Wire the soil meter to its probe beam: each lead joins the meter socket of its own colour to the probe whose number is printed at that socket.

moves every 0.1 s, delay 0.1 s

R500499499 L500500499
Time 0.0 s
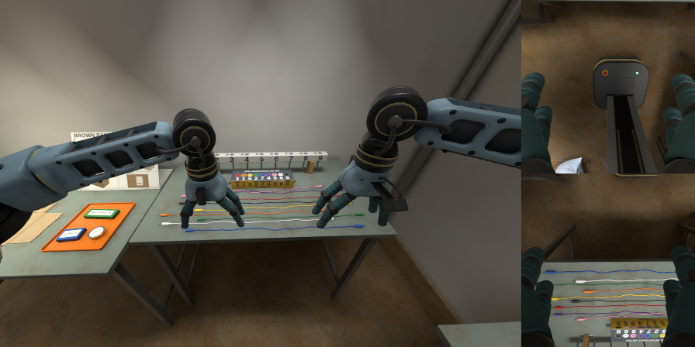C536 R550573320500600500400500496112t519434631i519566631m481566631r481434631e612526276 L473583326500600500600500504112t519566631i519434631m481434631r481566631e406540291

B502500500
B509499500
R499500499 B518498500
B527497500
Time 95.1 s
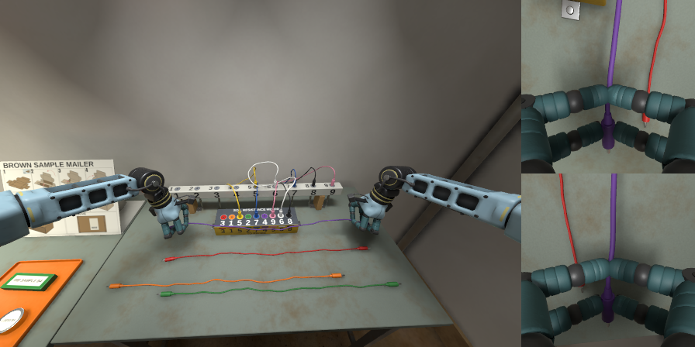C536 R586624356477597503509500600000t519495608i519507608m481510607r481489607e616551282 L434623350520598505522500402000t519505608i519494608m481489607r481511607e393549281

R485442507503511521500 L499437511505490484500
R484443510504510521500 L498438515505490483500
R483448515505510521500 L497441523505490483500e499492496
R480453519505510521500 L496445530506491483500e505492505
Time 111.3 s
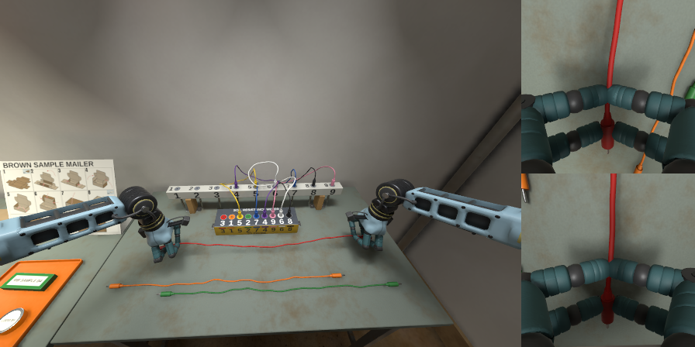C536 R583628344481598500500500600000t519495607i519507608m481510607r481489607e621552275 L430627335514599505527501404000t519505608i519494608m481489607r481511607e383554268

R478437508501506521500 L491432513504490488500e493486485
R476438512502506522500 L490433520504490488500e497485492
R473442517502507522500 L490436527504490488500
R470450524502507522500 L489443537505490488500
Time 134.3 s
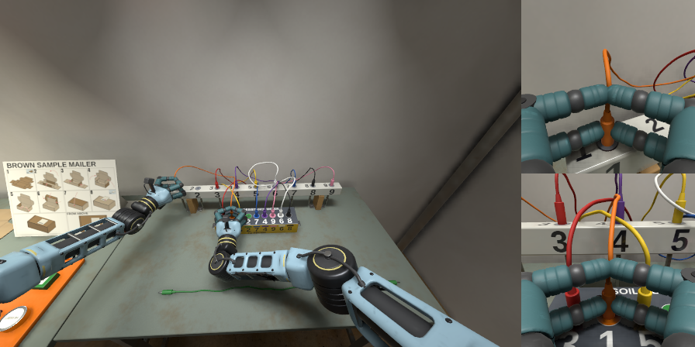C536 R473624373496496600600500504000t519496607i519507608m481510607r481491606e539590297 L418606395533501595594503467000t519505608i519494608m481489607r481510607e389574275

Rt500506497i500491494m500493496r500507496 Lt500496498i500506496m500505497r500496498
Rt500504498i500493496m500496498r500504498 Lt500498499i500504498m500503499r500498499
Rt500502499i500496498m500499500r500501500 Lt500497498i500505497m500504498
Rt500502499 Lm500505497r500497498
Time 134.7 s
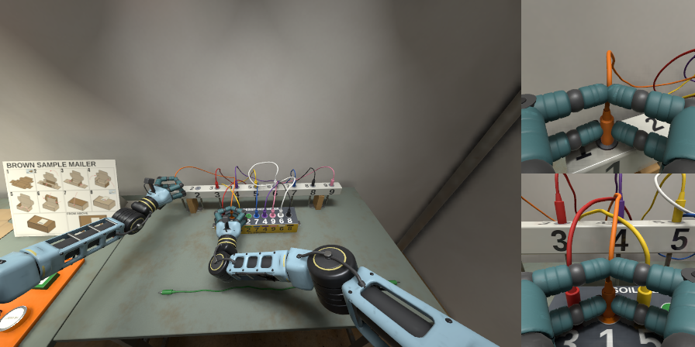C536 R473624373496496600600500504000t519495608i519507609m481510607r481491607e539590297 L418607395533501595594503467000t519506609i519493609m481488608r481511608e389574275

Lm500504498
R501504503t500501499i500497498m500499500r500501500 L501505502t500498498i500504497m500503498r500498499
R501500501t500497500i500501499m500501501r500498501 L501500500t500503499i500498498m500500499r500501500
R501497499t500491500i500507500m500504502r500495502 L501497499500500500500t500508499i500493499m500497500r500504501
R501497498501500500500t500490500i500508500m500505502r500494502 L501497498t500509500i500491500m500496501r500505501
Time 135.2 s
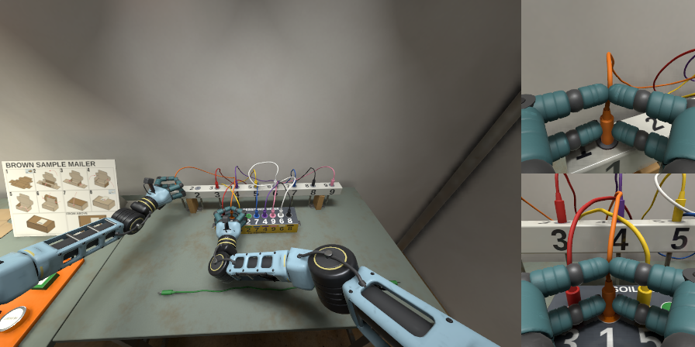C536 R473624372496497600600500504000t519493609i519508609m481511608r481489607e540590297 L418607394533502594594503467000t519508609i519492609m481487608r481511608e389574274

R502496496m500505501r500494501 L501495496t500508500i500491500r500505501
R502496493m500504501r500495501 L500494492t500504500i500495500r500504501
R502496487500496500500t500499500r500496501 L498495486498500501500t500501500i500498500r500502500
R501496477499488500500m500501500r500499501 L494496479491499503500r500500501
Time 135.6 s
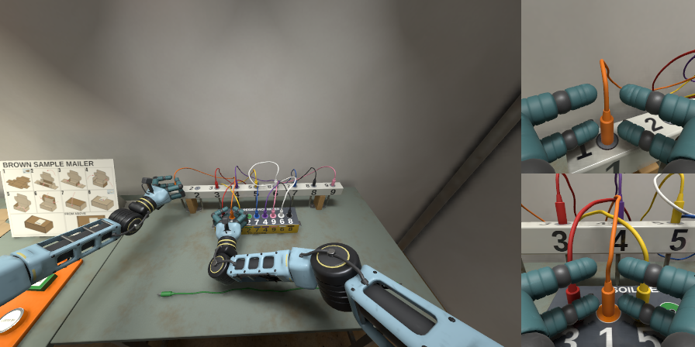C536 R474623370495496600600500505016t519484609i519516609m481517609r481484609e542590296 L418606391533501595594503467017t519516609i519484609m481484609r481516609e388573270

R501486470498481500500m500499500r500501500 L491490472486499505500r500499500
R501470468497477500500r500501500 L490479467482500506500
R503453472497476500500 L492469466481501507500e481476465
R504442478496476499500 L495462469481502507500e485478469
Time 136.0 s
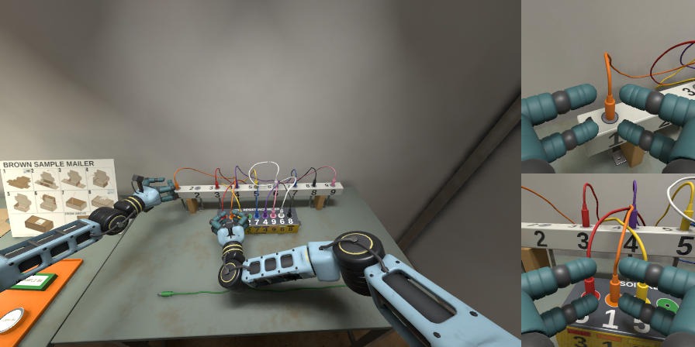C536 R473616359471500596596500529016t519484609i519516609m481516609r481484609e559583303 L414601381531521593595503468016t519516609i519484609m481484609r481516609e380566258

R513443482496476498500 L500464469481503507500e490483476
R528451482496476497500 L507472468481505507500e492483480
R544463481495476497500 L513482465481506507500
R555474479494476496500 L516490464482507507500
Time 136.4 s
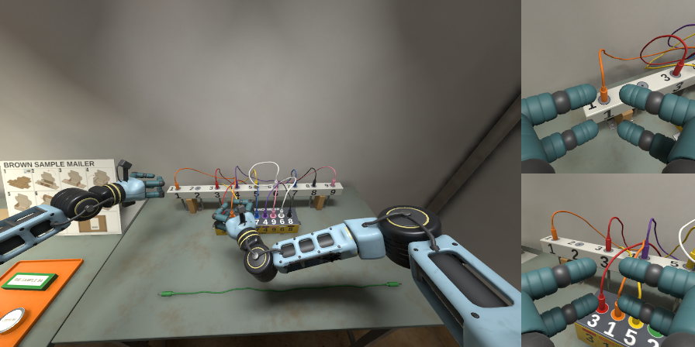C536 R480599353446507584584500554016t519484609i519516609m481516609r481484609e581568305 L414592371532543584593502463016t519516609i519484609m481484609r481516609e377560250

R560483478494476496500 L518497465483508508500
R561491478493476494500 L519502465483510508500
R562496478493477493500 L519505466484511508500
R562499479492478492500 L519507467484512508500
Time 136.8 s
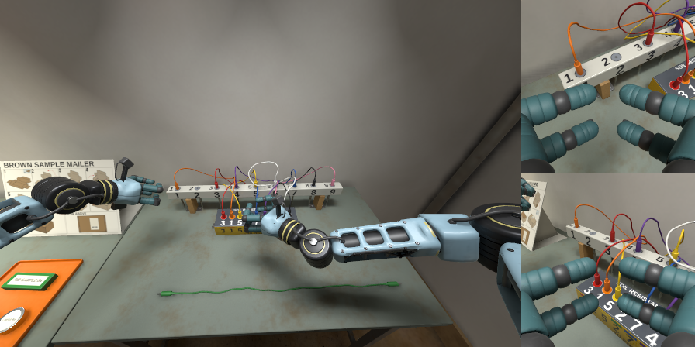C536 R499595346426516566567500575016t519484609i519516609m481516609r481484609e608557291 L420592359536562570588503453016t519516609i519484609m481484609r481516609e376558247

R562502478492479490500 L520508467485513508500
R562504478492479488500 L520509468486513508500
R563505478492480486500e531506440 L520510467487514508500e502500504
R564507479492481485500e522505448 L520511468488515508500
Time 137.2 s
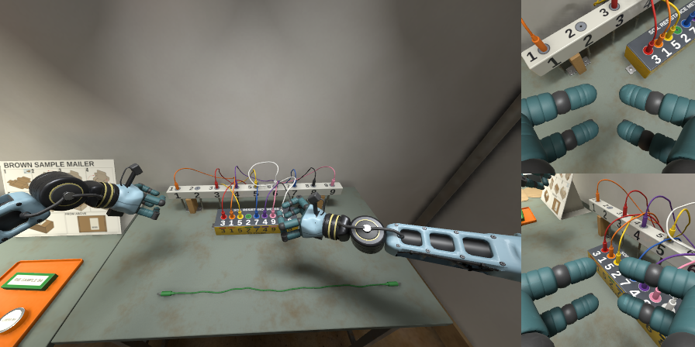C536 R519596339416531545547500588016t519484609i519516609m481516609r481484609e624556270 L427595347538575554580502440016t519516609i519484609m481484609r481516609e376557247

R565509480492483483500 L520512468489516509500
R564509480493484482500 L520513467490516509500
R563510479493485481500 L519513467491516509500
R562512479494486480500 L518514467492517509500
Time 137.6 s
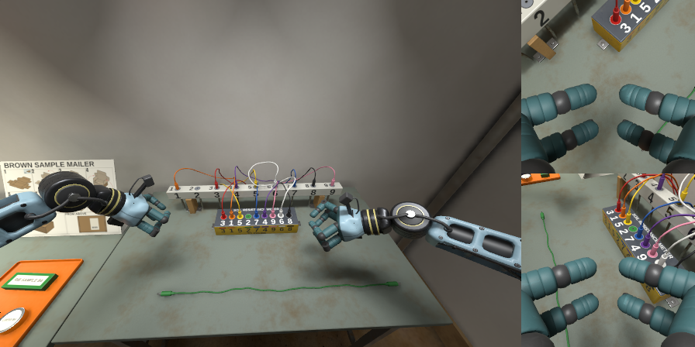C536 R541600332418551526530500596016t519484609i519516609m481516609r481484609e629556256 L434600336538585537568501426016t519516609i519484609m481484609r481516609e376557248

R562513479494487479500 L518515467492517509500
R563514479495488478500 L517516467493517509500
R563516480495489477500 L516518467493517509500
R563519479495491476500 L515520467494517509500
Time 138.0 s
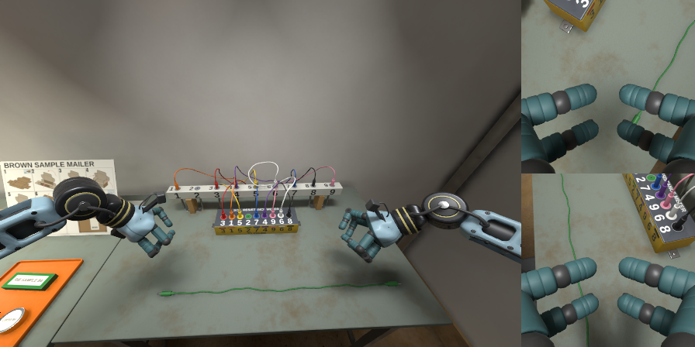C536 R559604326428568513517499599016t519484609i519516609m481516609r481484609e630556250 L439605326536590524554501416016t519516609i519484609m481484609r481516609e376558249

R561522480496492476500 L514523467494517509500
R561526480497492475500 L512527468495517510500
R556533482497493475500 L508534470495517510500
R549542484498493475500 L502542474496517511500
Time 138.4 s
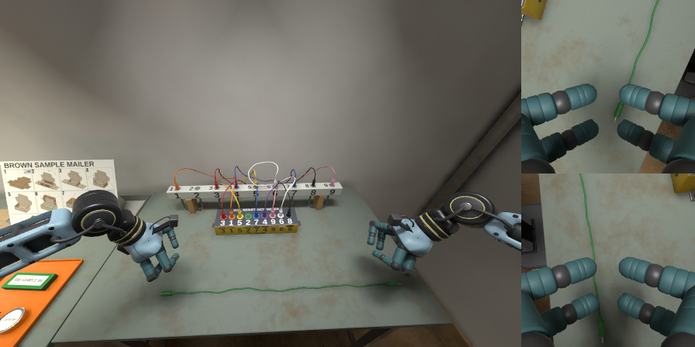C536 R580612320448585505507499600016t519484609i519516609m481516609r481484609e630556244 L443613315529595512535501406016t519516609i519484609m481484609r481516609e377559251

R539550487498494475500 L496549479496516511500
R528554490499494475500 L491552485497515512500
R519551493499494475500 L489549489497515513500
R512543495500495475500 L490540492498514514500
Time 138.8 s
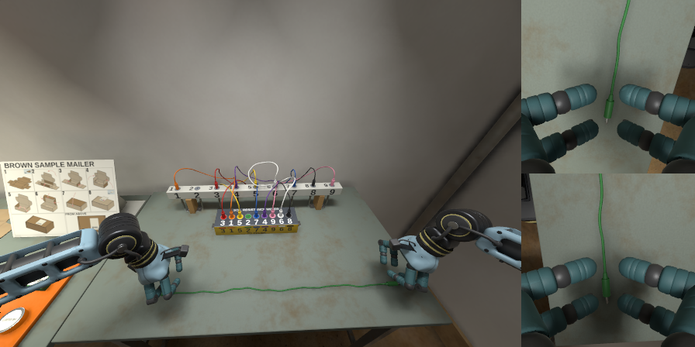C536 R594629316473596500500500600016t519484609i519516609m481516609r481484609e630556244 L442630309517599503517500401016t519516609i519484609m481484609r481516609e378563254

R508530496501496479500 L493528495499511512500
R504516497501497487500 L496515497500507508500
L498505498
hold
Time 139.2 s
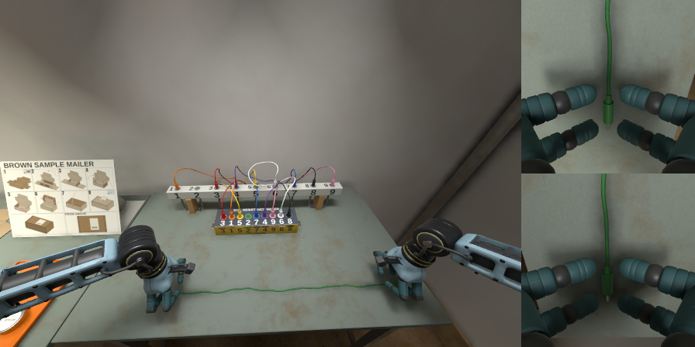C536 R597639314494600500495500600016t519484609i519516609m481516609r481484609e630557249 L439639307505600500505499400016t519516609i519484609m481484609r481516609e380568258

R500500499500500499500
hold
hold
hold
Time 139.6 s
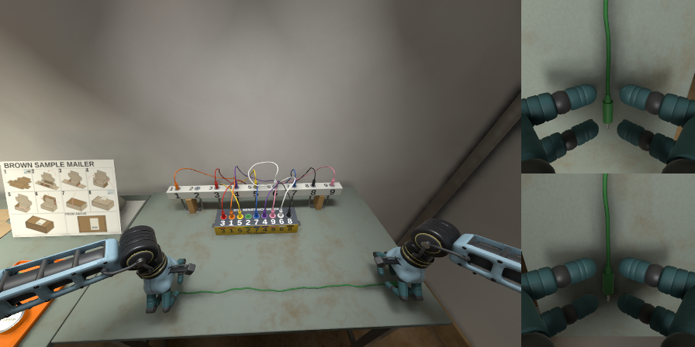C536 R597640315495600500495500600016t519484609i519516609m481516609r481484609e629557250 L439639307504600500505500400016t519516609i519484609m481484609r481516609e380568259

hold
R499499499 L499500499
R499500499 L498501499
hold
R499500499
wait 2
R499508499 L499508499
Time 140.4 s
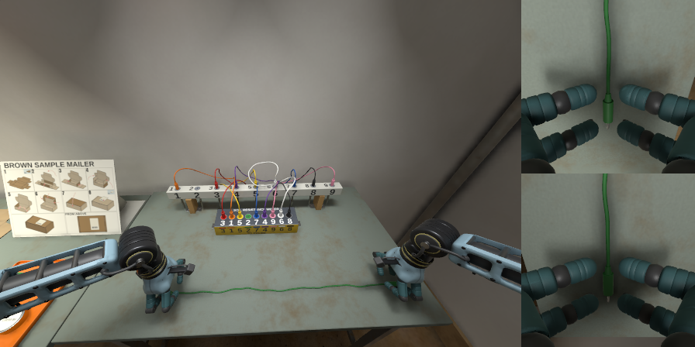C536 R597640315495600500495500600016t519484609i519516609m481516609r481484609e629557250 L439640307504600500505500400016t519516609i519484609m481484609r481516609e380568258

R499516499 L499516499
R499521499 L499522499
R499521499 L500522499
R499519499 L500519499
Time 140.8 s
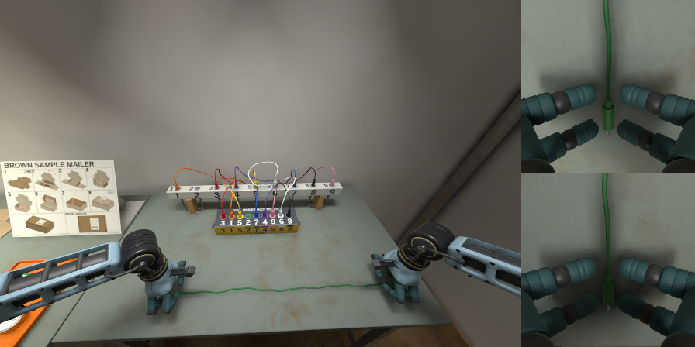C536 R597644315495600500495500600016t519484609i519516609m481516609r481484609e629558251 L439644307504600500505499400016t519516609i519484609m481484609r481516609e380569259

R500516499 L500516499
R500510499 L499510499
hold
Rt500505500i500495500m500496501r500503501 Lt500495500i500505500m500503501r500497501
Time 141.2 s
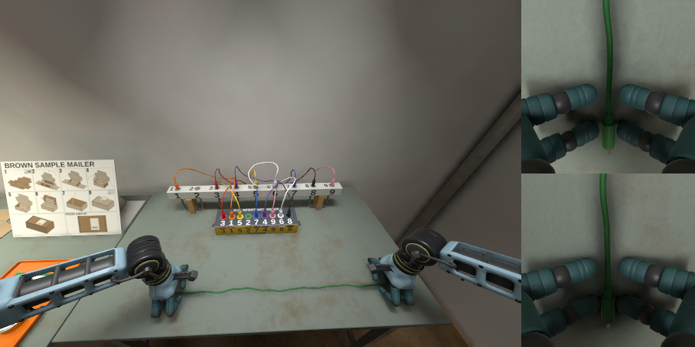C536 R596649315496600500495500600016t519484609i519516609m481515608r481484607e629559254 L439649307504600500505500400016t519516609i519484609m481484608r481515608e381571260

Rm500497502r500503502 Lm500503502r500497502
Rm500497502r500503502 Lm500503502r500497502
Rt500504501i500496501m500502502r500498502 L500505499t500496501i500504501m500501502r500502502
Rt500504501i500496501 Lt500496501i500504501m500498502
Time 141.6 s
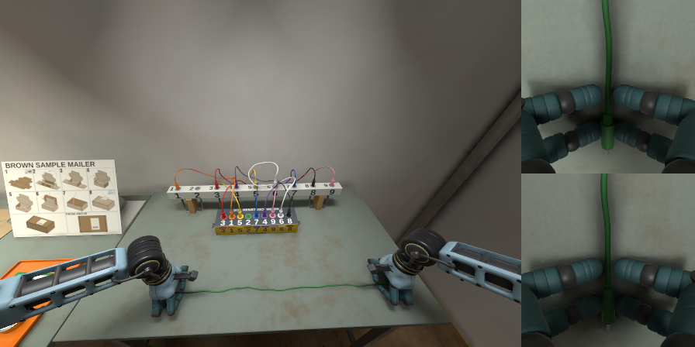C536 R597649315496600500495500600006t519489609i519511609m481512607r481487607e629559255 L439649308504600500505500400007t519511608i519488608m481487607r481512607e381571261

Rt500504501i500496501 Lt500496501i500504501
Rt500504500i500496500 Lt500496501i500504501
Rt500505500i500496500 Lt500496501i500504501
Ri500495500 Lt500495500
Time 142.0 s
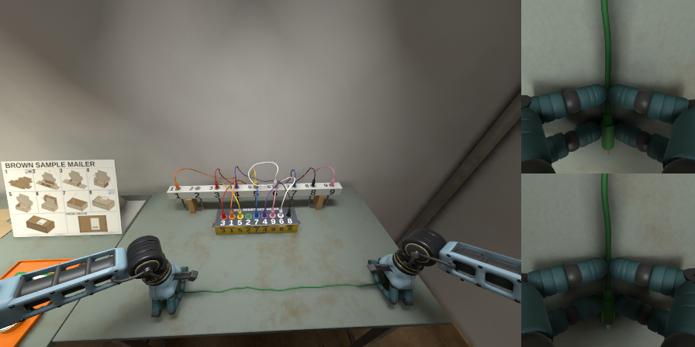C536 R597649315496600500495500600000t519493609i519508609m481513607r481487607e629559254 L439649308504600500505500400000t519507609i519491608m481487607r481513607e381571260

Rt500501499i500497499m500498501r500501501 Lt500499499i500503498m500502500r500498500
Rt500504496i500491494m500493497r500507497 Lt500495496i500508494m500508497r500492497
Rt500508493i500487490m500488493r500512493 Lt500492493i500513490m500512493r500488493
R500500499i500486489m500488492r500512492 L500501499i500514489m500512492r500488492
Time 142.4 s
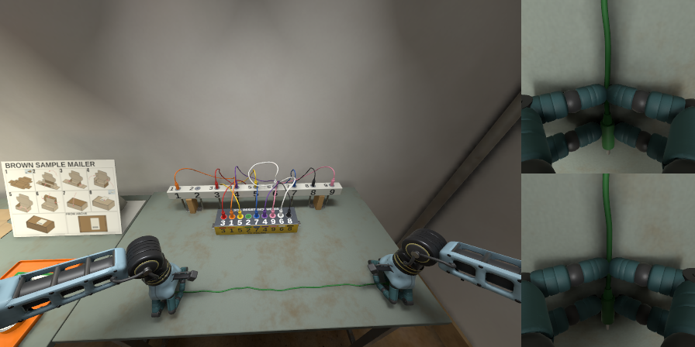C536 R597649315495600500495500600000t519494609i519508609m481512607r481487607e629559254 L439649308504600500505500400000t519506608i519492608m481488607r481512607e381571260

R500493499i500487490m500489493r500511493 L500494499i500513490m500511493r500489493
R500485499 L500486500i500512491
R499476499 L501477499
R498473498 L501473498
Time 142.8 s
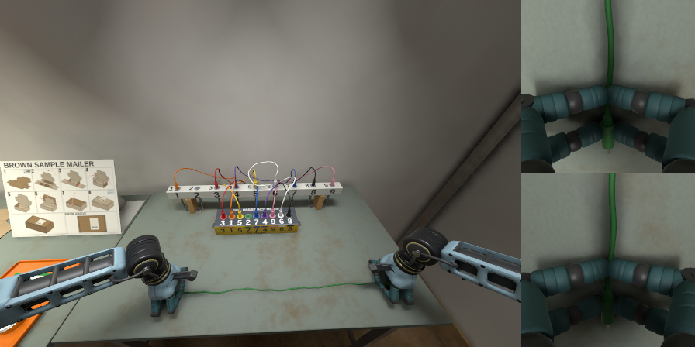C536 R596647314495600500495500600000t519494608i519507608m481510607r481489606e629559252 L439647307504600500505499400000t519505608i519493608m481489607r481511607e381570259

R497473498 L502473498
R498479499 L502479499
hold
L500495500
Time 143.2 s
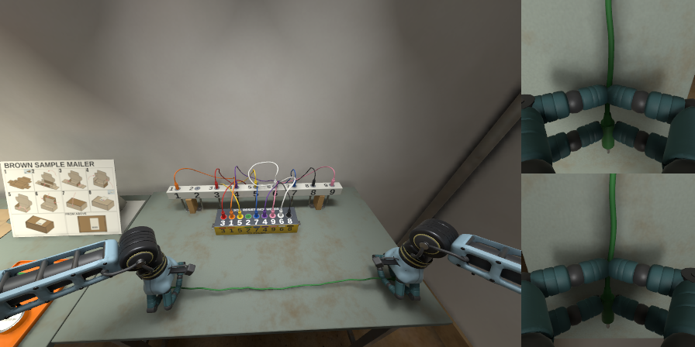C536 R596639314495600500495500600000t519494608i519507608m481510607r481489607e630557250 L439639307504600500505500400000t519505608i519493608m481489607r481511607e380568259

hold
R499499499
hold
hold
hold
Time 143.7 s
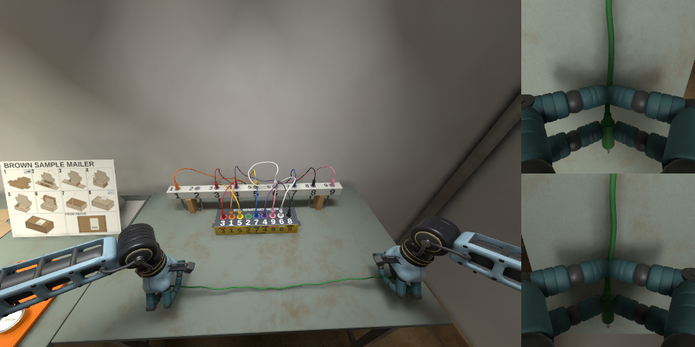C536 R596638314495600500495500600000t519494608i519507608m481510607r481489607e630557249 L439637307504600500505500400000t519505608i519493608m481489607r481511607e380568258

R495486502500504506500 L498486502501496495500
R490472504500507513500 L496471505501493490500
R484455507501509518500 L493453509502491486500
R479445508501509521500 L491442511502491485500
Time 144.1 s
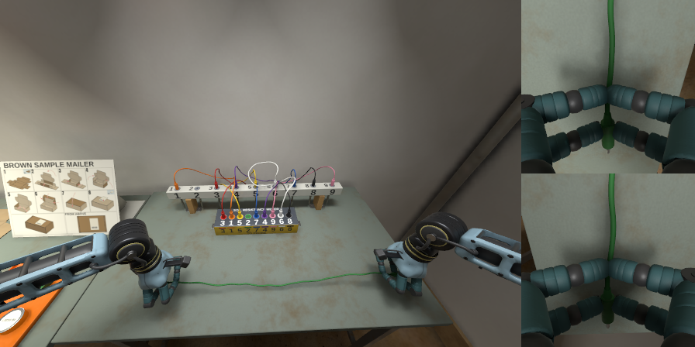C536 R593632315487599500500500600000t519494608i519507608m481510607r481489607e630557248 L439632308511599501510500400000t519505608i519493608m481489607r481511607e379566256

R477439510501508521500 L490435514502491484500m500511492r500489492
R475437513501508522500 L489433518502491484500
R473440520502508522500 L488435525503491484500
R471445527503508522500 L487439534503491484500
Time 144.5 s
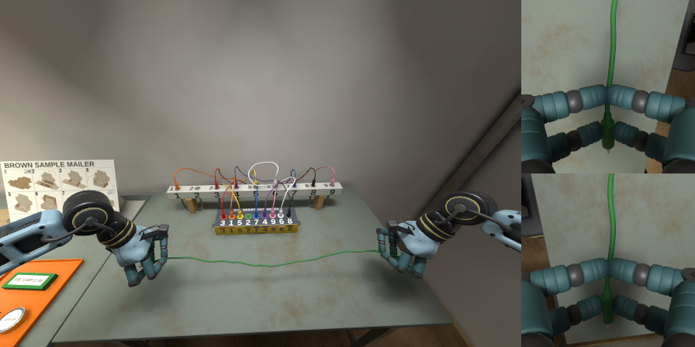C536 R584609321461592505511500599000t519494608i519507608m481510607r481489607e630555246 L435608315530595507522500402000t519505608i519493608m481489607r481511607e376558248

R470453535504508522500 L486446544504491484500
R470460541504509522500 L486454552504491485500
R470469546504509521500 L485462558505490485500e506500526
R471475549505510521500 L485468562506490486500
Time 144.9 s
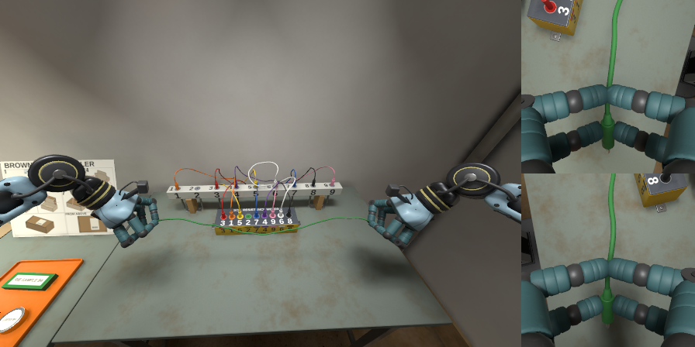C536 R575596332442581512520500598000t519494608i519506608m481510607r481489607e629555251 L431592329544589514530499405000t519505608i519493608m481489607r481511607e377557251

R471481551506510521500e492500532 L485474564506489486500e506500522
R472485552507510520500 L485479566507489487500e516504538
R473489553508511519500 L485482567507488487500
R472492554508512519500 L486485568507488488500
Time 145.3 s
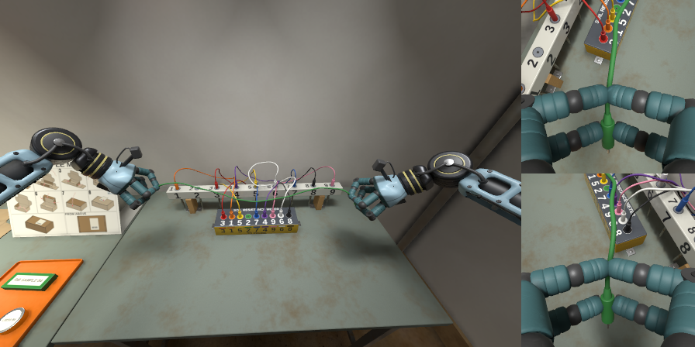C536 R565589349427564523530501595000t519494608i519506608m481510607r481489607e627555262 L426583351555579525542500409000t519505608i519493608m481489607r481511607e380557262

R468494553508513519500 L487487568507488488500
R464495551508513518500 L489487567508488488500
R457495547509514517500 L493487564509487489500
R450495541510515516500 L497486559509487489500
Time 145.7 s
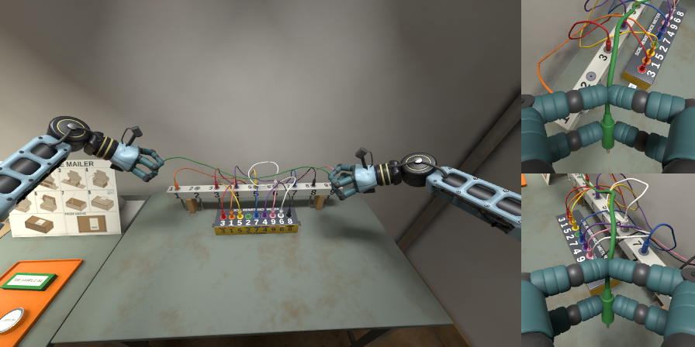C536 R553586367419545538543501590000t519494608i519506608m481510607r481489607e623557272 L422578374562568538553499415000t519505608i519493608m481489607r481511607e389559276

R443495531510516515500e483510526 L502487550509487490500
R439496521510517514500 L506488540510487490500
R436497509510517513500 L511489527510487490500
R433497498510518512500 L515490516510487490500
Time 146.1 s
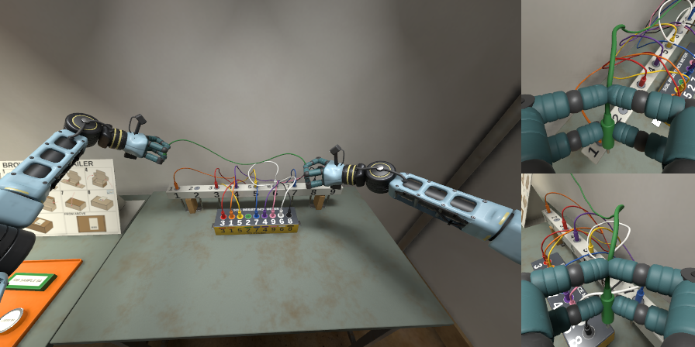C536 R532584379423524558560500580000t519494608i519506608m481510607r481489607e616561282 L423572392563554556566500425000t519505608i519493608m481489607r481511607e398558286

R432498488511518511500 L519492505510487491500
R433499483511519510500 L520494498511487491500
R435504480510520508500 L522498494511487491500e480514477
R437511478508521506500 L522503493512488491500e483513478
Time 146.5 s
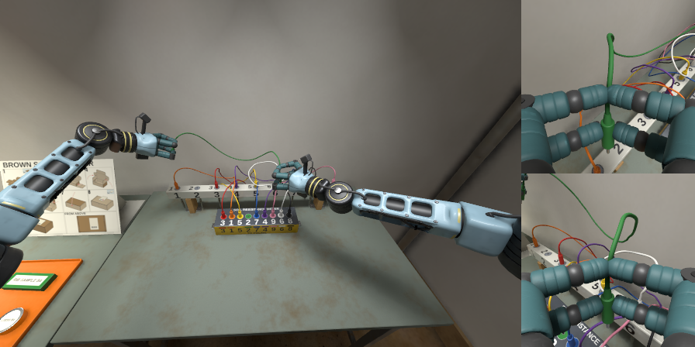C536 R512583376433509574574500567000t519495608i519506608m481510607r481489607e610558289 L428570394559542569576501435000t519505608i519493608m481489607r481511607e394562282

R441521478507522505500 L522513492512488491500e486513480
R447532478506522504500 L520525491512489492500
R461545481505523502500 L516539491512489492500
R475555485504523501500 L511551492512489493500
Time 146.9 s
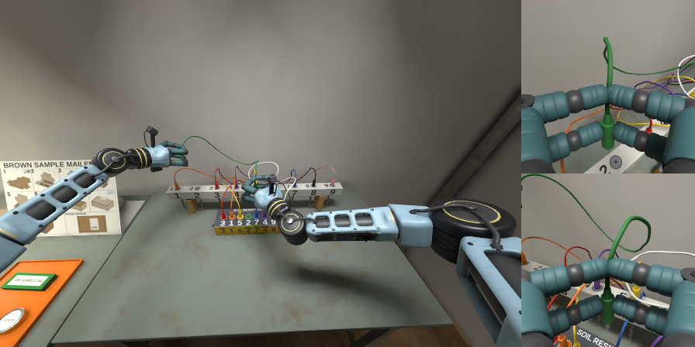C536 R492593369456499590590500544000t519495608i519506608m481510607r481489607e586566304 L436577392550524583585501448000t519505608i519493608m481489607r481511607e388569272

R487559492502523501500 L508556496512488493500e501519494
R494556500501523501500 L507553499513488494500e506516502
R498544509500523500500 L507541503513488494500e511514509
R500530513499522500500 L505528505512489495500
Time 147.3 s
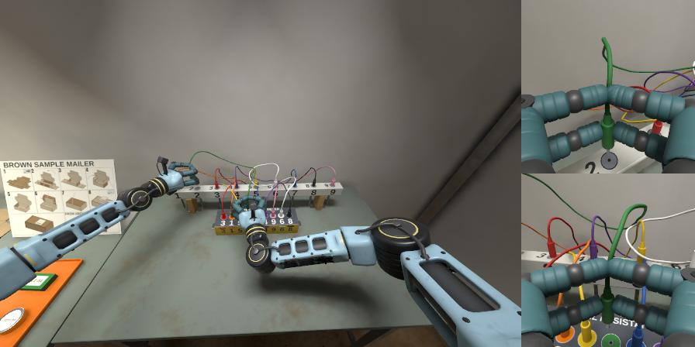C536 R489609369478496598598500522000t519495608i519506608m481510607r481489607e572578304 L437593392541510591591501458000t519505608i519493608m481489607r481511607e388573271

R501516510498515500500 L502514505509492497500
R501507505 L501506502505495499500
R501502501499503500500
hold
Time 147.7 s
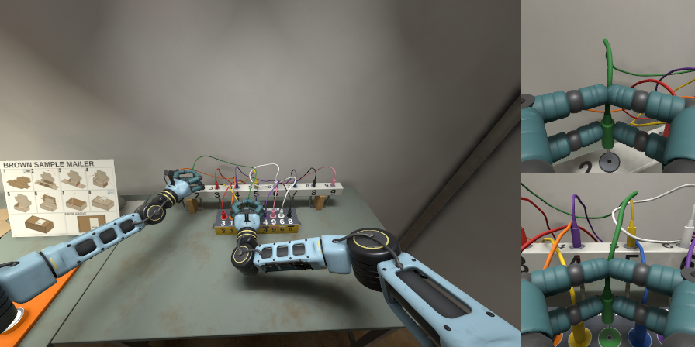C536 R489615372495498600600500505000t519495608i519506608m481510607r481489607e561585302 L438599394533500594594502467000t519505608i519493608m481489607r481511607e392578273

hold
hold
hold
hold
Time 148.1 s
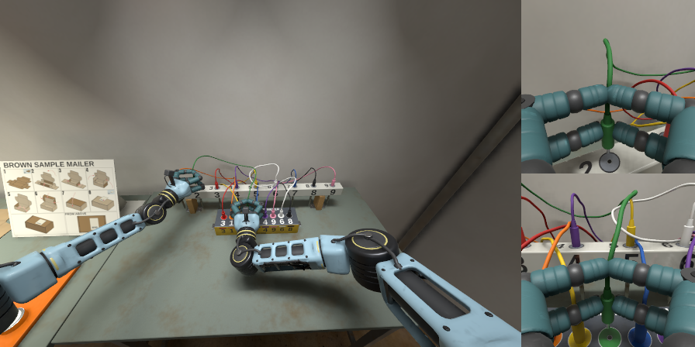C536 R489616372496498600600500504000t519495608i519506608m481510607r481489607e560585302 L438599394533500595595502467000t519505608i519493608m481489607r481511607e392578273

R502499499 L503498498
hold
hold
hold
L501498499
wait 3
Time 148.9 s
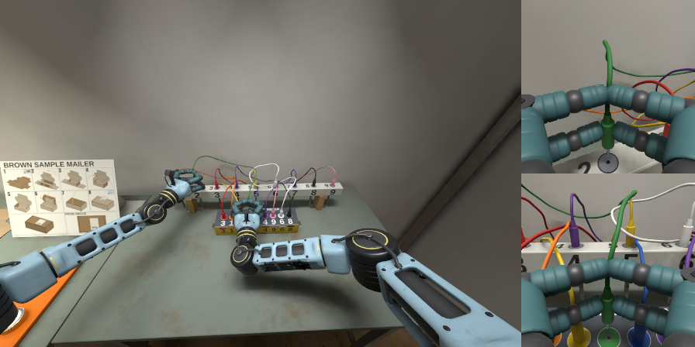C536 R489616372496498600600500504000t519495608i519506608m481510607r481489607e560585302 L438598394533500595595502467000t519505608i519493608m481489607r481511607e392578273

R502503498 L502502498
R502507498501500500500 L502506498
R502510498 L502508498
R501510499 L501509499
R501509499501500500500 L501508499
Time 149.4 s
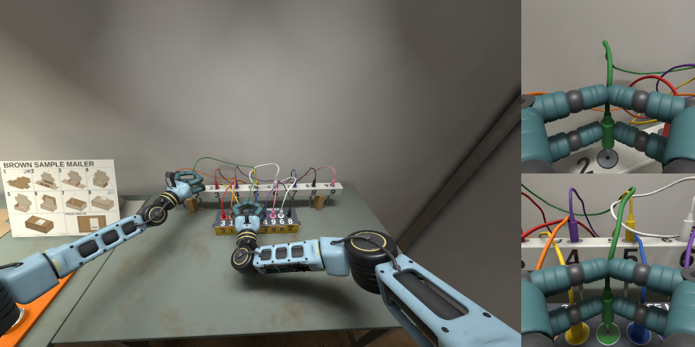C536 R490618372496497600600500504000t519495608i519506608m481510607r481489607e560586302 L438601394533500595595502467000t519505608i519493608m481489607r481511607e392579273

R501508499 L501507499
L501505499500500501500
hold
hold
